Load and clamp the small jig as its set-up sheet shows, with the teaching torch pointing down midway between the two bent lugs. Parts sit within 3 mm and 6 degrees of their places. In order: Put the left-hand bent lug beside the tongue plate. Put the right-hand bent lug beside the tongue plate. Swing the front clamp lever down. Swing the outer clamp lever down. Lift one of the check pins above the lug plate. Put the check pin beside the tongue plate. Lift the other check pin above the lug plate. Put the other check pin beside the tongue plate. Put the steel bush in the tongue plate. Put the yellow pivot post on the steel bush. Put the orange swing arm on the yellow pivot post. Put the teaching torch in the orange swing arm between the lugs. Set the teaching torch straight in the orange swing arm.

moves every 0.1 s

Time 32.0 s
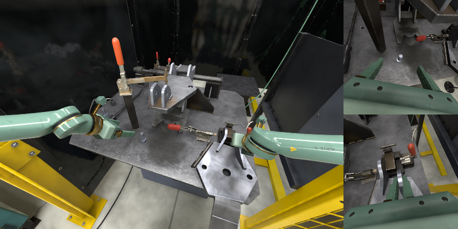C541 R575621336518579558596499472012e613542263 L452604343542572555580500439091e371545274 E517541

hold
hold
hold
R499501504501501501500
R499505511
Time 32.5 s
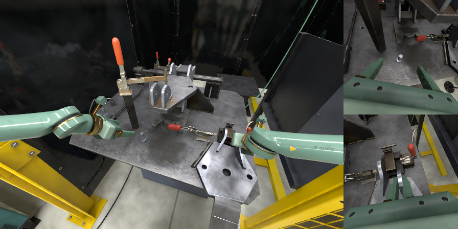C541 R575621337518579559596500471012e613542263 L452604343542572555580500439091e371545274 E517541

R500505514e492504508
R501503514e493502507
R502500515e493503506
R503498515e494502505
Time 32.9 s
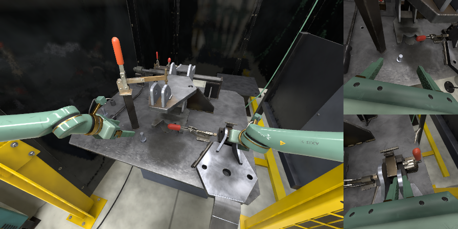C542 R576624344518579559596500471012e609544266 L452604343542572555580500439091e371545274 E517541

R503497513501500500500e495501504
R503498511e496501503
R502497510e496501503
R502498508e496501504
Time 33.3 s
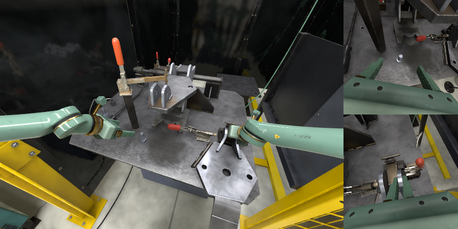C541 R578624350518579559596500471012e607546268 L452604343542572555580500439091e371545274 E517541

R501499507
R501500505
R500500503
hold
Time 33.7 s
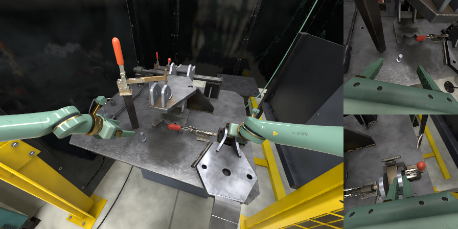C541 R578624352518579559596500471012e606546269 L452604343542572556580500439091e371545274 E517541

hold
R500499500500500500500
hold
hold
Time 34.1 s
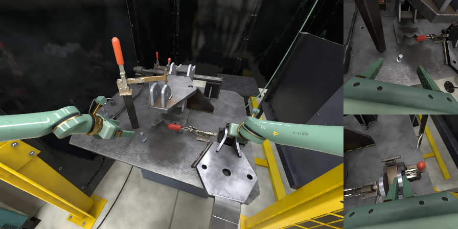C541 R578624351518579558596500471012e606545269 L452604343542572555580500439091e371545274 E517541

hold
R500498499500500500500
hold
hold
hold
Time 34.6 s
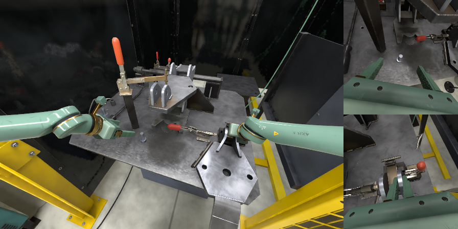C541 R578624351518579558596500471012e606545269 L452604343542572555580500439091e371545274 E517541

R500498499500500500516
R500499500
R500501499
R499495496
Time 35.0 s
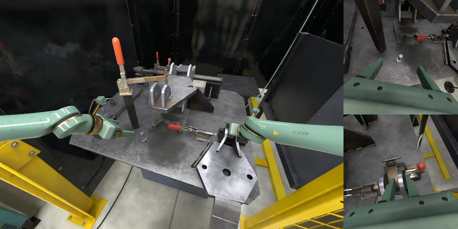C541 R578624351518579558596500471028e606545269 L452604343542572555580500439091e371545274 E517541

R497485492501501501500
R495475487
R492467482500499500495
R484468482500497500500
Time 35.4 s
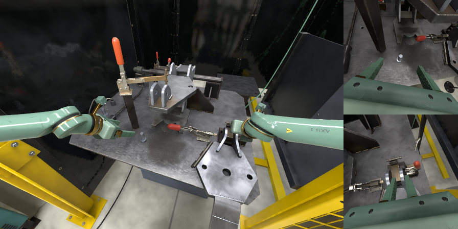C541 R575612345517579560596501472023e610539266 L452604343542572555579500439091e371545274 E517541

R473475487500493500486
R459486495500488500500e491490507
R445497502500484501493e482497515
R438507506501481501500e477507519
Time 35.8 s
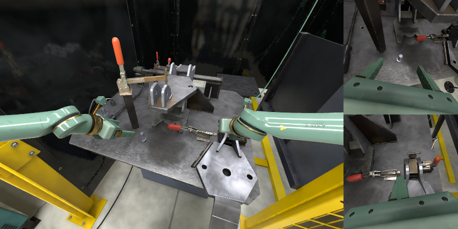C541 R555607344504578562600502491000e606534268 L452604343542572555580500439091e371545274 E517541

R437512509503480501500e474514520
R437516510504480501500e471519520
R438519511504481501500e468523519
R439523511505481501500e467527517
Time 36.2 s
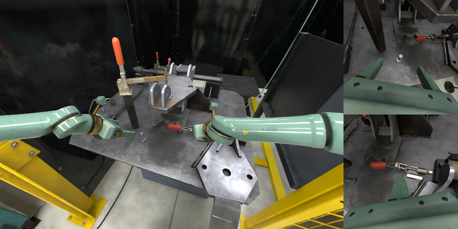C541 R528615349485575565598503520000e593542277 L452604343542572555580500439091e371545274 E517541

R441525511507482501500e466530514
R445525512507484501500e465531511
R452524514506486501500e465529507
R465524516504490500500
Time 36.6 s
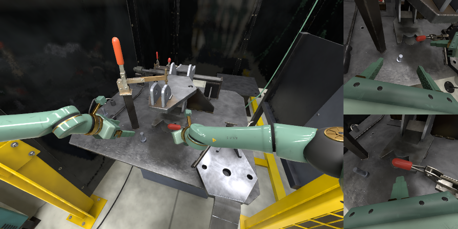C541 R506626355469569566591501541000e577554282 L452604343542572555580500439091e371545274 E517541

R478523518502495500500
R486522520
R489520521
R492518519
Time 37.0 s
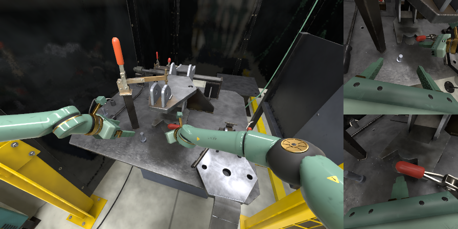C541 R499636363467569565590501544000e563563283 L452604343542572555580500439091e371545274 E517541

R494514516
R496509511501500500500
R498504505
R500501502
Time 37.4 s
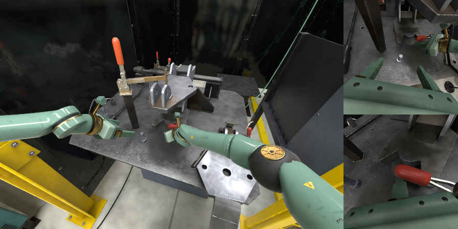C541 R497640367467568565590501544000e555568282 L452604343542572555580500439091e371545274 E517541

R501501501
hold
hold
R500498500
R502490500501501500500
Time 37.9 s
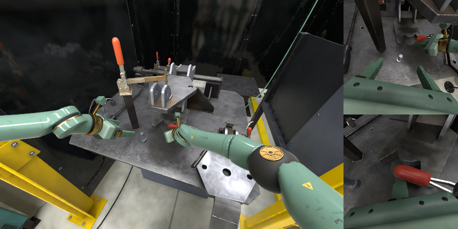C541 R497641367468568565590501544000e554568281 L452604343542572555580500439091e371545274 E517541

R504481500503502501500
R506476500503503501500
R508474500503503501500
R510475499503502501500e519483504
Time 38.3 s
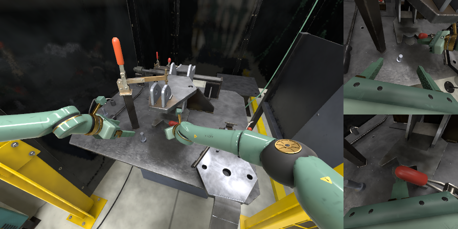C541 R499632367469565569591500541000e561563283 L452604343542572555580500439091e371545274 E517541

R513476498502503501500
R516478497500505500500
R519480497498506499500
R522482496496510499500
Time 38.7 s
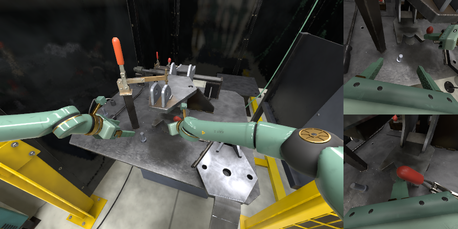C541 R505622365473565571593500536000e569556284 L452604343542572555579500439091e371545274 E517541

R525484496495513498500
R526487496494514498500
R528489497494514499500
R528490500496511499500
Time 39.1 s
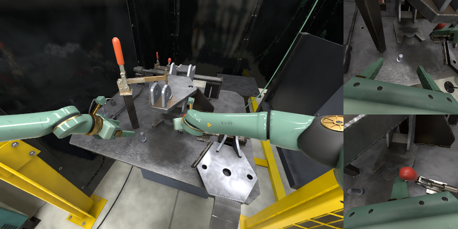C541 R514616363487572568598501518000e573548284 L452604343542572556580500439091e371545274 E517541

R528490504498507499500
R529490509500503499500e514489497
R531490513502500499500
R534490517503500499500
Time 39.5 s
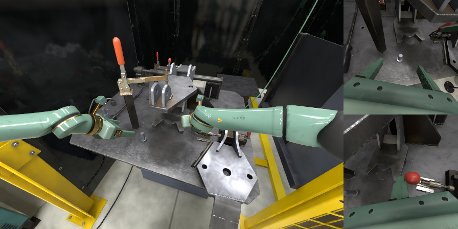C541 R524612364490573568599500514000e580544283 L452604343542572556580500439091e371545275 E517541

R529499510501499500500
R526502504502499500500
R524504500502499500500
R522508498501498500500
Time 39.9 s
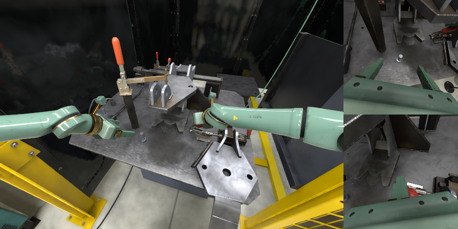C541 R536613366489571570599500515000e587545280 L452604343542572555580500439091e371545274 E517541

R521512497501498500500
R519515496501498500500
R516517495501498500500
R513518495501498500500e509511494
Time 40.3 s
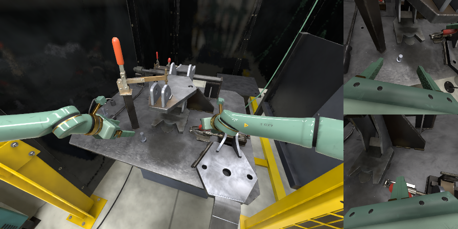C541 R544619365487570570598500518000e593549277 L452604343542572555580500439091e371545274 E517541

R511518495501499500500e506510496
R507514496
hold
hold
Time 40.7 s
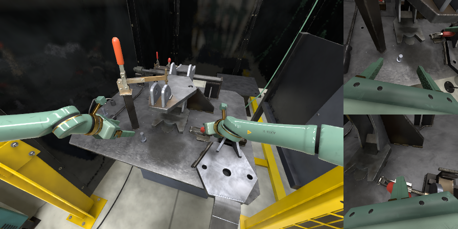C541 R547623364486569571598500519000e595552276 L452604343542572555580500439091e371545274 E517541

hold
R498492498
R496480497
R497468495500501500500
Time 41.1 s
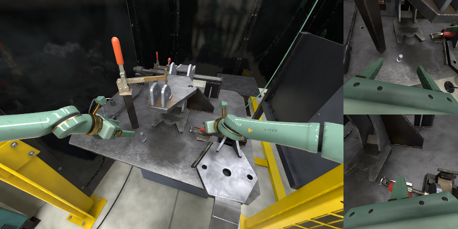C542 R546619363486569571598500519000e596549276 L452604343542572555580500439091e370545274 E517541

R503467492500502500500
R518473488500506500500e516476490
R533480483499510501500
R547486479499513501500
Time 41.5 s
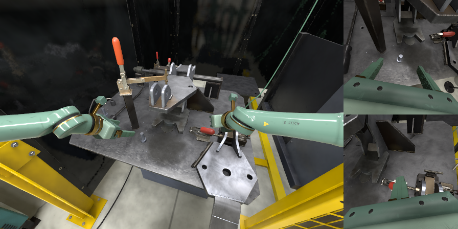C541 R553608358492569572599500510000e603540271 L452604343542572555580500439091e371545274 E517541

R555491478499515501500
R556495482500515500500e526494477
R550500486500514499500e519495481
R537510492499510499500
